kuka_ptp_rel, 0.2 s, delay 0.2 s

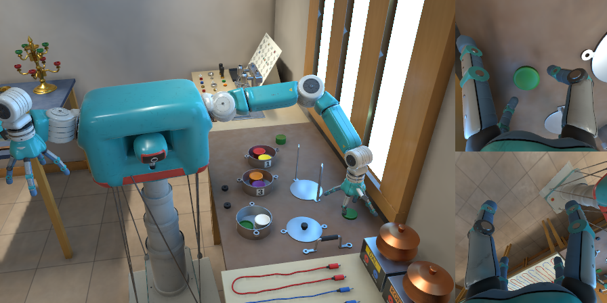R joints 91 86 -49 124 123 -107 -24, 314 -302 1162, 0 0 -100, 0 100 0, 126, tips 0 -73 123, 72 0 123, 0 72 123, -72 0 123. L joints 42 99 -78 80 -69 55 -68, 319 679 831, 0 0 -100, 61 -80 0, 70, tips 0 42 123, 94 0 110, 0 -42 123, -96 0 109. Torso joints 437. Base. Camera 1251 18 1761, -82 18 -54, 24 97 -3

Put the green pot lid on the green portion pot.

R: PTP_REL {A1 -0.03, A2 0.06, A3 0.01, A4 0.01, A5 0.01, A6 0.01, A7 -0.05}
L: PTP_REL {A1 -1.66, A2 -1.76, A3 -0.38, A4 -2.60, A5 1.05, A6 -1.60, A7 -2.05}
L: GRIP(70.7)
